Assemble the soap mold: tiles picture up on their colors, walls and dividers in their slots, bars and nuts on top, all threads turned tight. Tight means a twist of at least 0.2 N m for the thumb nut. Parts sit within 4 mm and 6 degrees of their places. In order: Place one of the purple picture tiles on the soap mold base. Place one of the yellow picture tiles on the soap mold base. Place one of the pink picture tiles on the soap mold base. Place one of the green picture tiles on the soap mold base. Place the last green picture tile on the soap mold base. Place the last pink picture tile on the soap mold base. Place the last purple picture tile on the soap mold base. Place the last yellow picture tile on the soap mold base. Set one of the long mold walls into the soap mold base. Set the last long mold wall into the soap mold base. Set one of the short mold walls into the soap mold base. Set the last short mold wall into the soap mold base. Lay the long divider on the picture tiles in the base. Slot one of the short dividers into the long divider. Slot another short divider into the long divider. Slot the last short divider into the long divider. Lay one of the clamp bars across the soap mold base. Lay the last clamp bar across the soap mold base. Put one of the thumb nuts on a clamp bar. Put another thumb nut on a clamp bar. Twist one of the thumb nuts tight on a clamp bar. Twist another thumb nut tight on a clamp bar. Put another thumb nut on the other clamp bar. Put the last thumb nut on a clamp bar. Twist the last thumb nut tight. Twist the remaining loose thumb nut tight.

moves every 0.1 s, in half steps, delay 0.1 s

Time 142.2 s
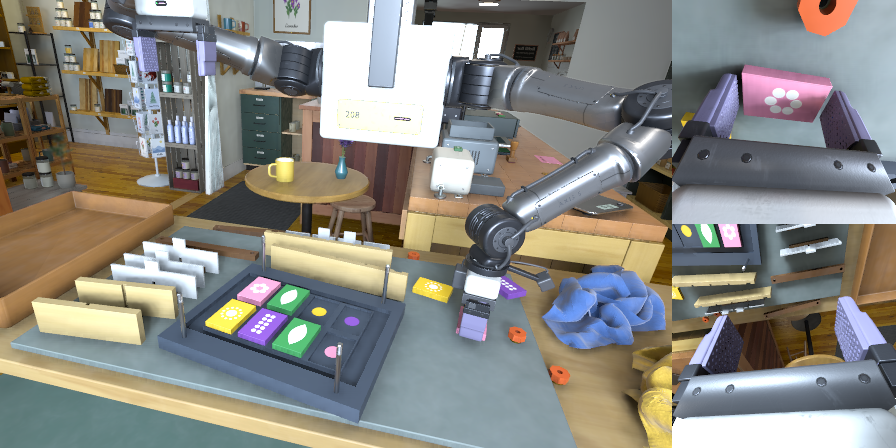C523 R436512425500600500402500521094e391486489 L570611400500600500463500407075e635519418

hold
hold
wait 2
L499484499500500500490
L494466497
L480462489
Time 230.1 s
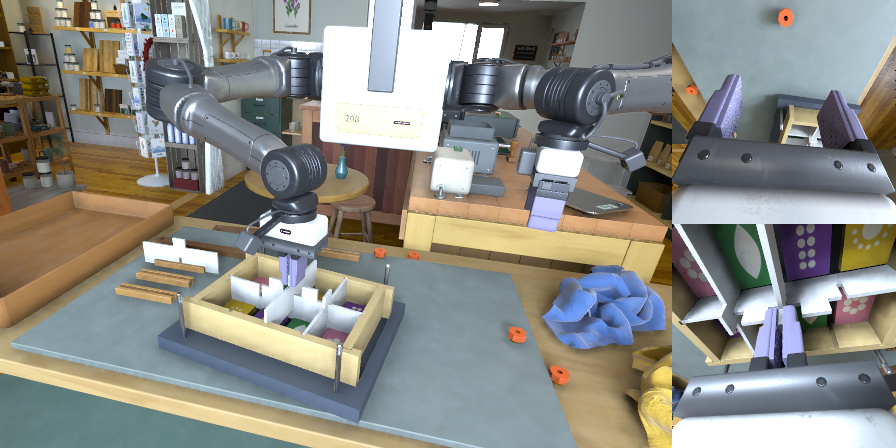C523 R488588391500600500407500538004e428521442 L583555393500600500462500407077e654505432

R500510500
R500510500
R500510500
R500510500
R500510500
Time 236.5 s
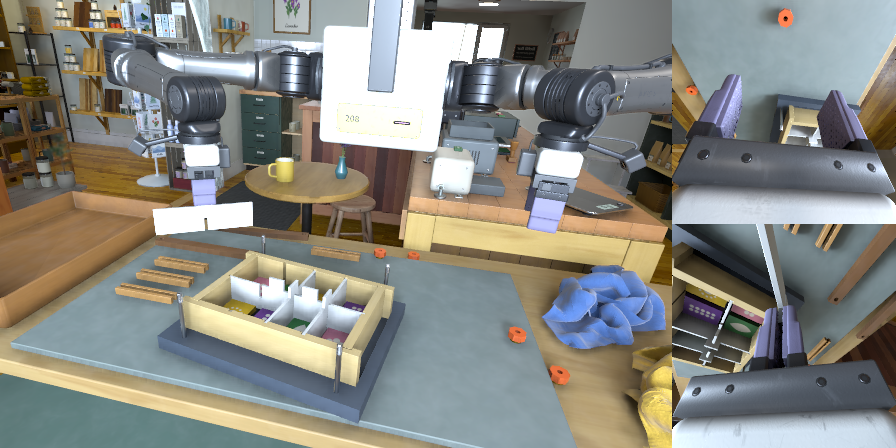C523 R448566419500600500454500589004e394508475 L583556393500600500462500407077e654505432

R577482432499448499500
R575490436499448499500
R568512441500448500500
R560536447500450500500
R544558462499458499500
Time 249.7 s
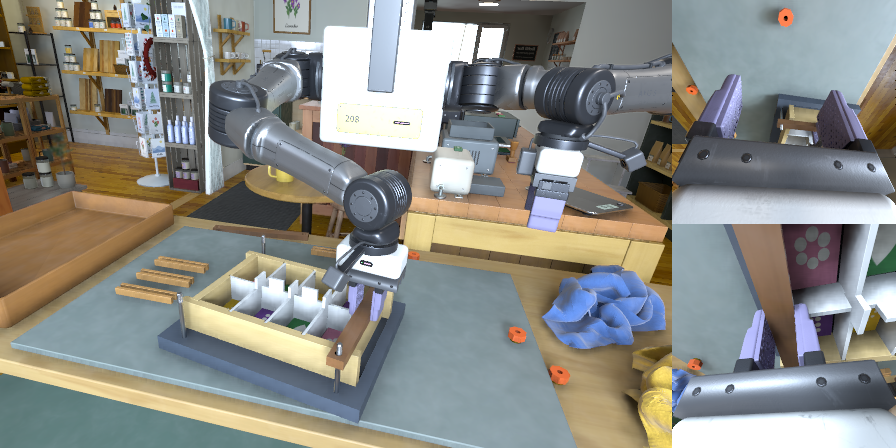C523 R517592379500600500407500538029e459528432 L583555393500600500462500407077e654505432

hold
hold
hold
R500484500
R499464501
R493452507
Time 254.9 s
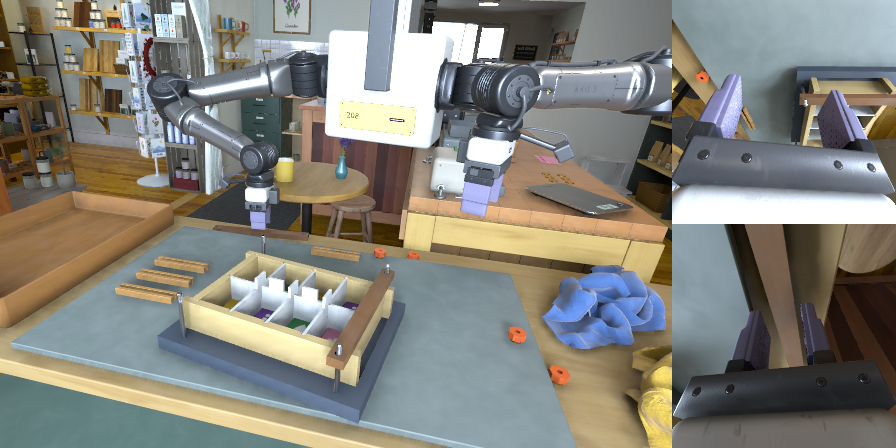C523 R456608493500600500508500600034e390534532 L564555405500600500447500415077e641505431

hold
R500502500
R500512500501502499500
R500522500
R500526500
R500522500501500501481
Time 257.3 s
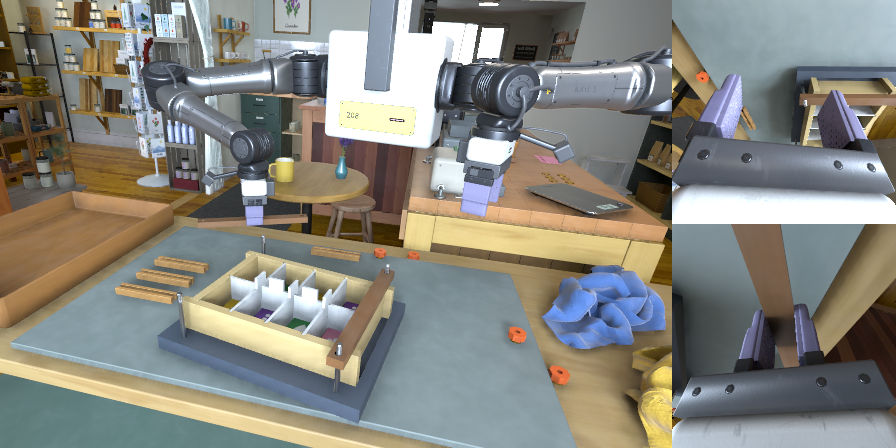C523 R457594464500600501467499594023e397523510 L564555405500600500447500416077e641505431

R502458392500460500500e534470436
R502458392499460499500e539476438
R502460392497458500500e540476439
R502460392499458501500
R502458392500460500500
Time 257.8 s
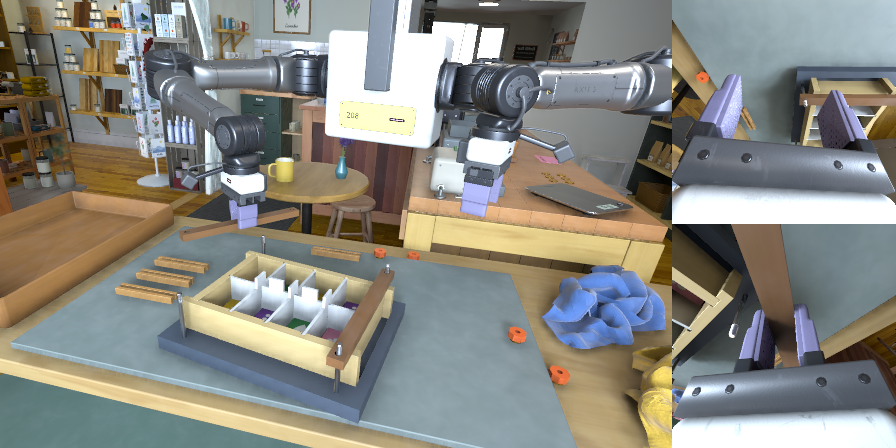C523 R457582434500600500433500574023e408516493 L564556405500600500447500416077e641506431

R502460392499460499500
R503470399497458500500
R502484409499460501500
R500514432499468501500
R500542456499478501500
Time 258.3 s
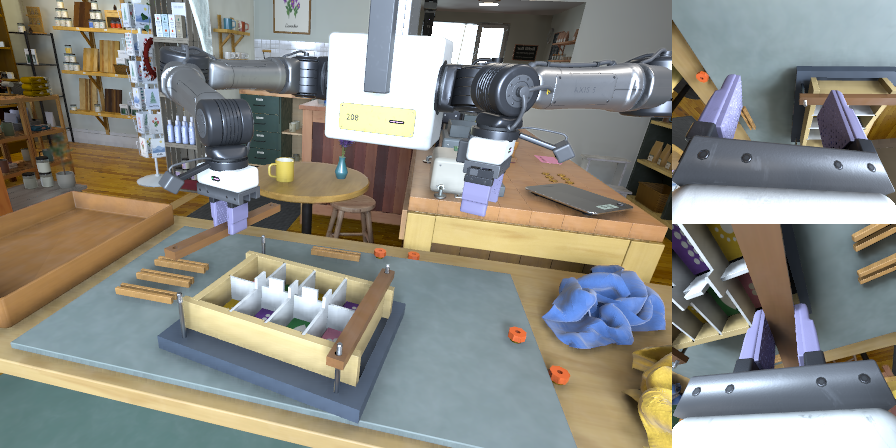C523 R458574407500600500411500545023e423516478 L564555405500600500447500416077e641506431

R499548480
R498540496500496500500
R497520500
hold
R500500500
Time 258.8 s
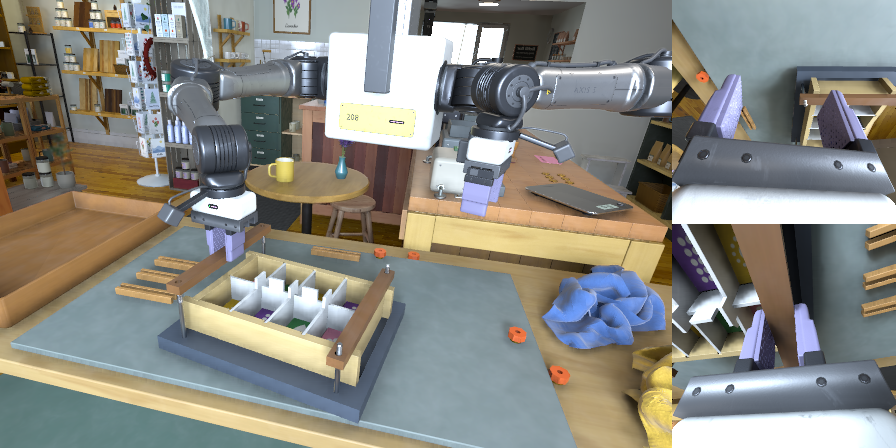C523 R458583403500600500407500537023e426521476 L564555405500600500446500416077e641506431

hold
hold
R501504501
R501506501
R501508501
R500510500
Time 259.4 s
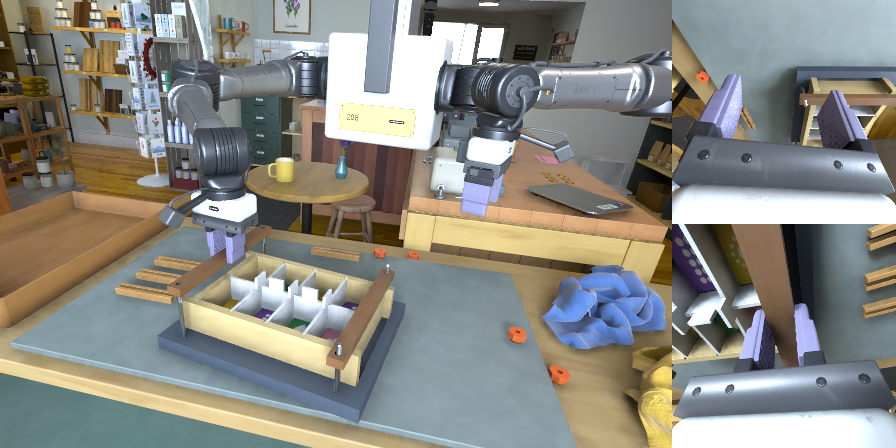C523 R458585403500600500407500538023e426521476 L564555405500600500447500416077e641506431

R500510500
R500510500
R500510500
R500510500
R500510500
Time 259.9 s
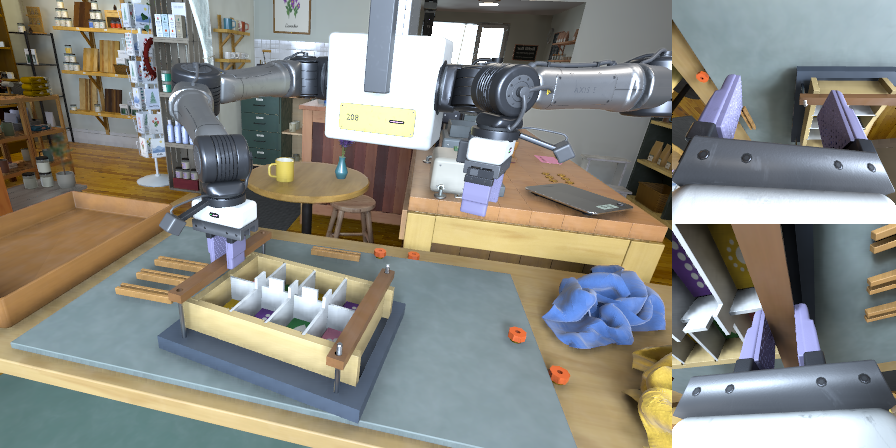C523 R458587403500600500407500538023e426523476 L564555405500600500447500416077e641506431

R500510500
R500510500
R500510500
R500510500
R500510500
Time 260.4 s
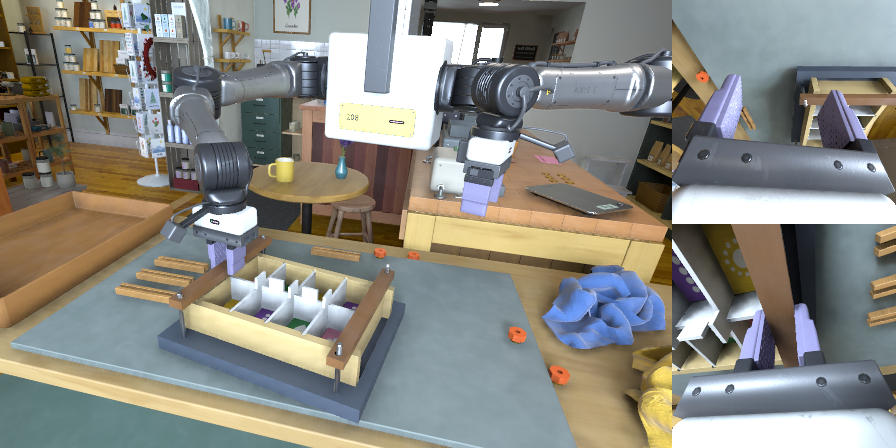C523 R458590403500600500407500538023e427525476 L564555405500600500447500416077e641506431

R500510500
R500510500500500500511
hold
hold
hold
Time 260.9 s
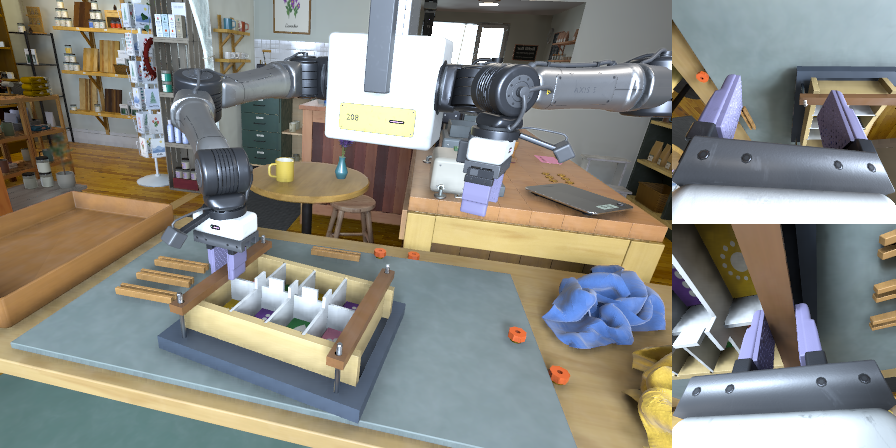C523 R458592403500600500407500538033e427526476 L564555405500600500447500416077e641506431

hold
hold
R500496500 L500496500
R500484500e500482500 L500482500e500482500
R500468500e500466500 L500468500e500466500
R499462499e500462500 L499464499e500462500
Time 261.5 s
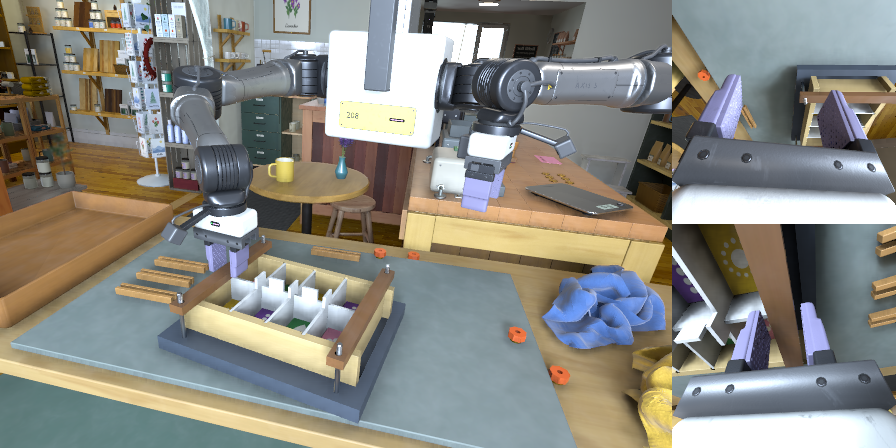C523 R458588403500600500407500538034e427522476 L564551405500600500447500415077e641502431

R500474500e500472500 L500474500e500472500
R500488500
R500498500
L500498500
hold
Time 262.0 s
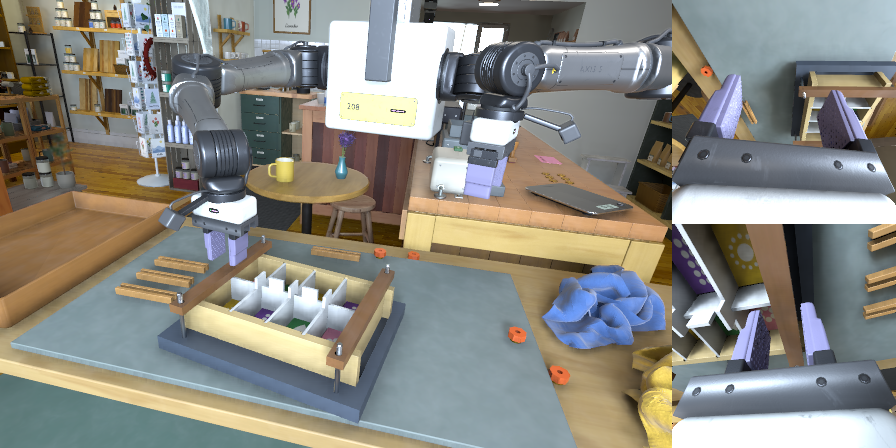C523 R458585403500600500407500538034e427518476 L564548405500600500447500416077e641499431

hold
R488492508 L496508510500500500461
R471484520 L488520522
R445472536 L478536542
R424462547 L470550559
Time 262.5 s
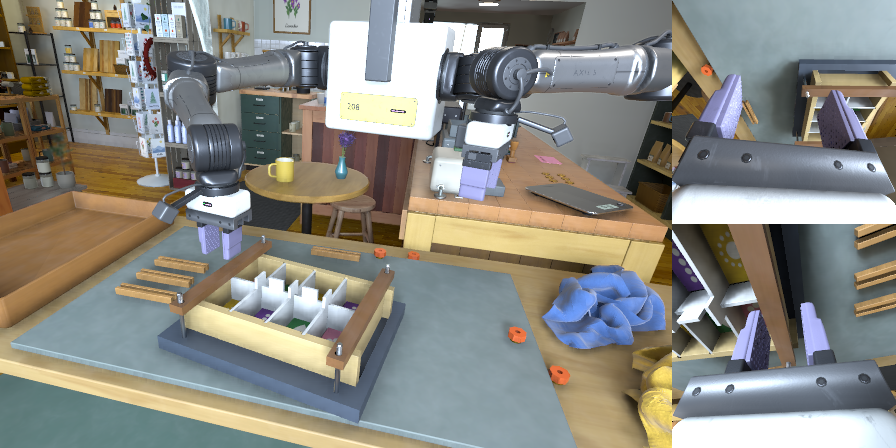C523 R452581407500600500407500538034e421516480 L561552410500600500447500415068e640500430

R409456557 L463562572
R402452562 L459570579500502500500
R399450565500500500500 L458572581
R401450563 L459570582e448530471
R401450563 L459570582e439534471
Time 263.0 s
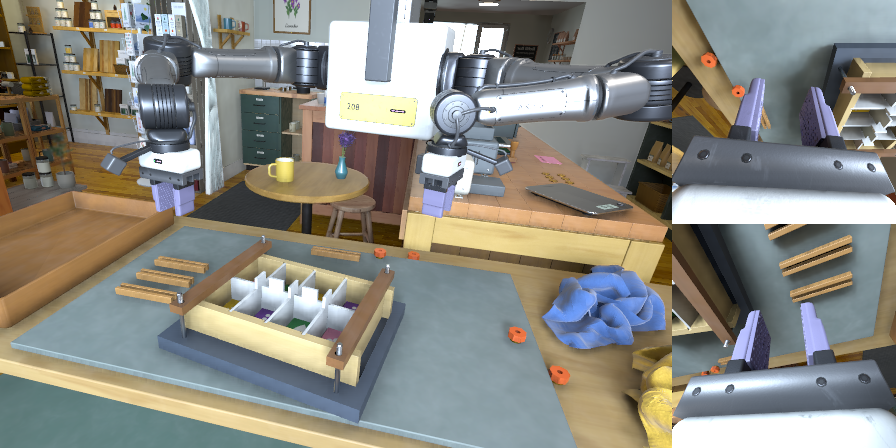C523 R425568424500600500407500538034e402508501 L550571431500600499446500416038e630508424

R402450562 L456570582e431544472
R406456560 L458570584e425554475
R416458553 L459570582501502501500e423560480
R441470538 L461568578e420562486
R463480523 L463564575
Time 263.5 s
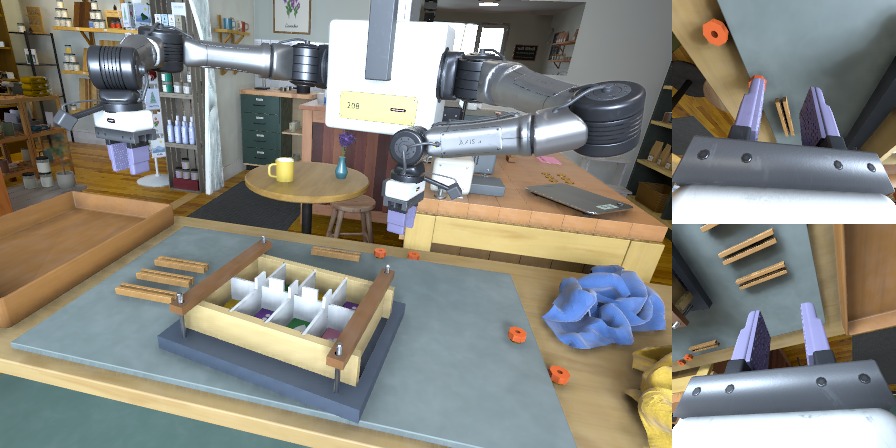C523 R402557439500600500407500538034e392503520 L539590454500600500445500416038e609523418

R482492511 L471558561
L478552545
L488542525
L496532507
L500518500
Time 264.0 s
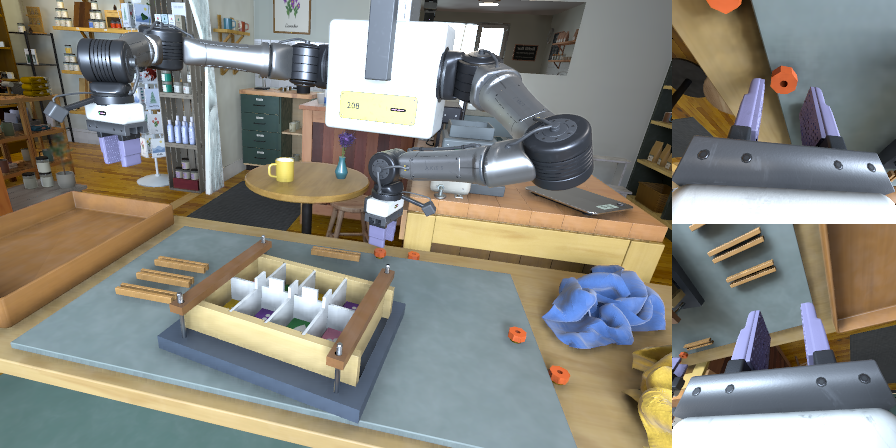C523 R400555440500600500407500538034e392503521 L534604464500600500445500416038e598535419

hold
L500500500
hold
L500502500
L500512500
L500524500501502499500
L501528501
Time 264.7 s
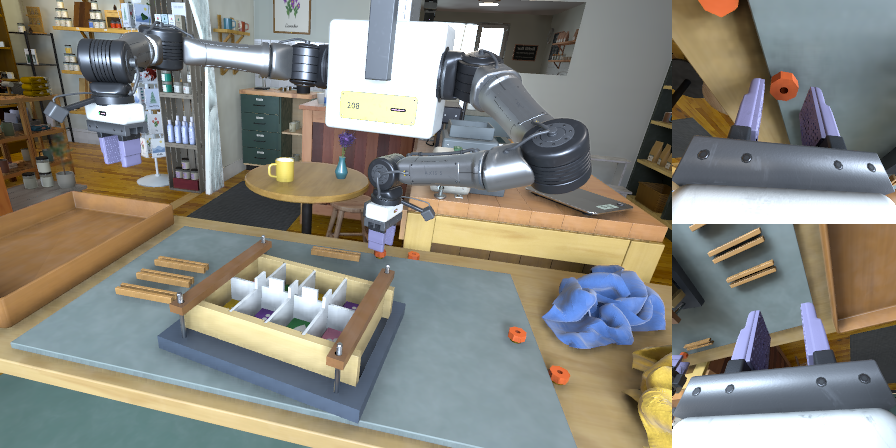C523 R400556440500600500407500538034e392503521 L534606464500600500445500416038e598537419

L500524500500500500480
L500516500
L500508500
hold
hold
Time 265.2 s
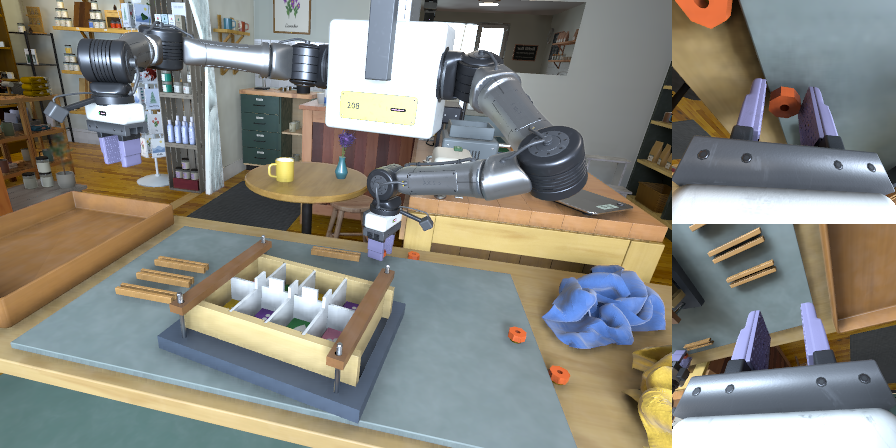C523 R400556440500600500407500538034e392503521 L534611464500600500445500417027e598540420

hold
hold
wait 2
L499482499
L494464497
L477458487500502500500
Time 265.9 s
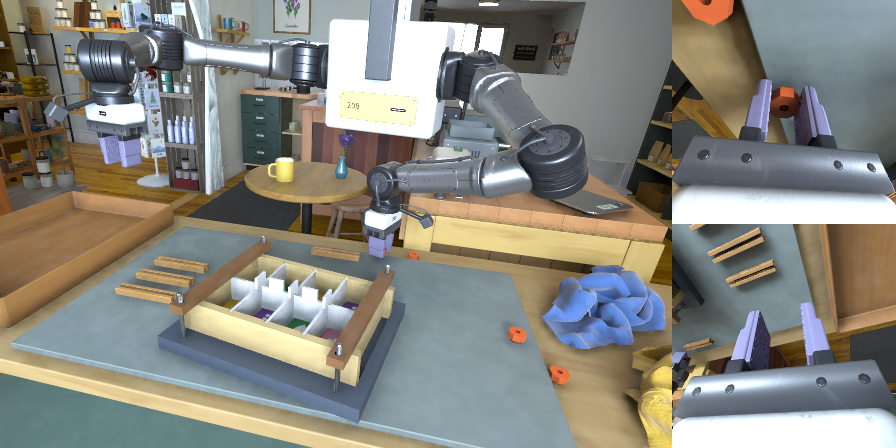C523 R400556440500600500407500538034e392503521 L533607464500600500445500417027e598537419

L457458476500506500500
L431458463500508500500e444460487
L412460454500510500500
R500498500 L402460447500512500500
L397460446500512500500
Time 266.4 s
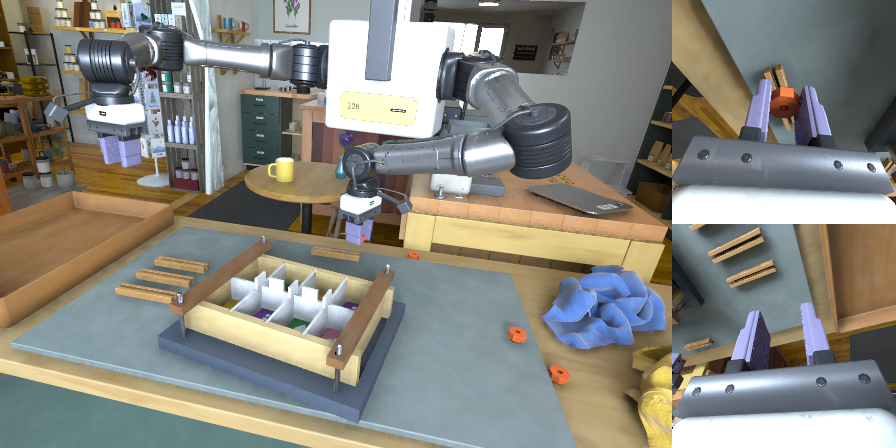C523 R400555440500600500407500538034e392503521 L514596453501600501438501421027e583528416

L397460446499512501500
L397458446499512501500
L397458446499512501500
L397460446499510501500
L403462449499510501500
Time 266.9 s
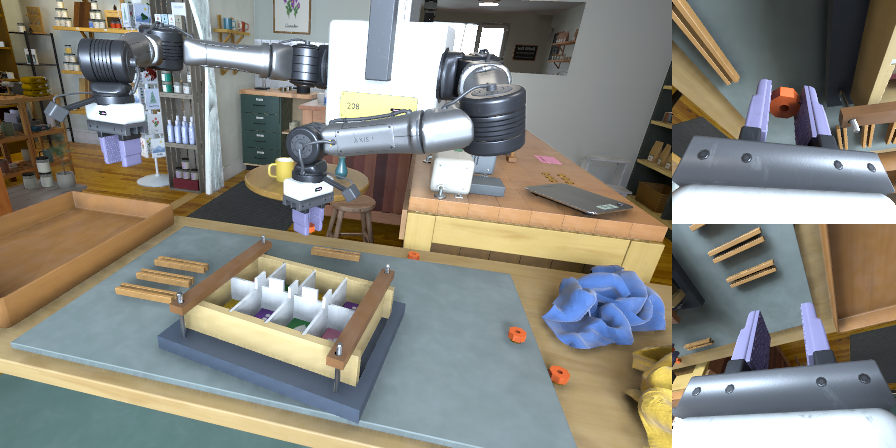C523 R400555440500600500407500538034e392503521 L485584438500600500430500429027e562521419

L412466454499510501500e427482523
L432480464499508501500e440486521
L455496475500506500500
L480514487
L496524496
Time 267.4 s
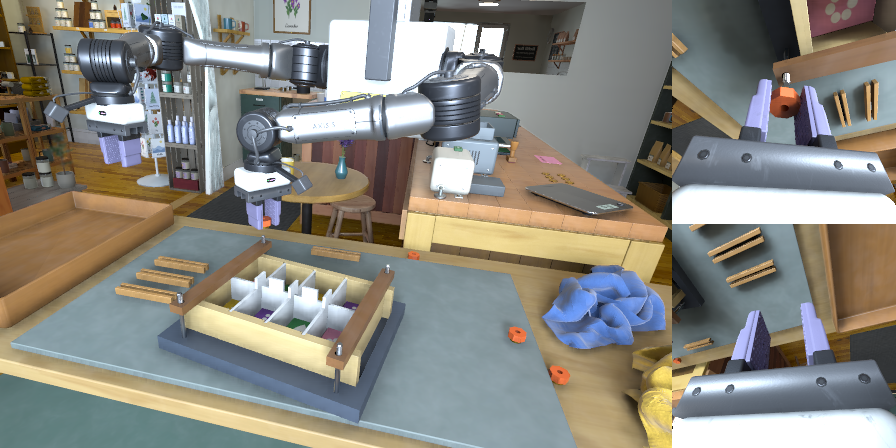C523 R400555440500600500407500538034e392503521 L469581430500600501425501434027e549519424

L501518499
hold
L500500500
hold
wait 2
L500502500
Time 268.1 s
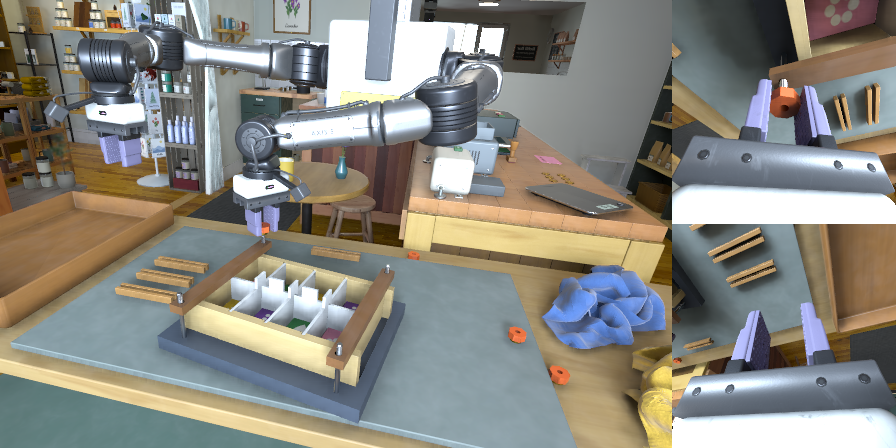C523 R400555440500600500407500538034e392503521 L469583430500600500425500434027e549521424

L501504501
L501506501
L500508500
L500508500
L500510500
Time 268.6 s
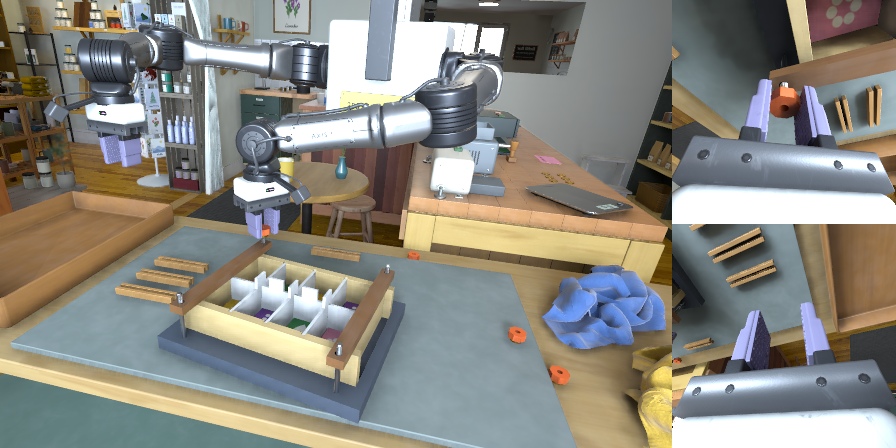C523 R400555440500600500407500538034e392503521 L469585430500600500425500434027e549522424

L500510500
L500508500
L500508500
L500510500
hold
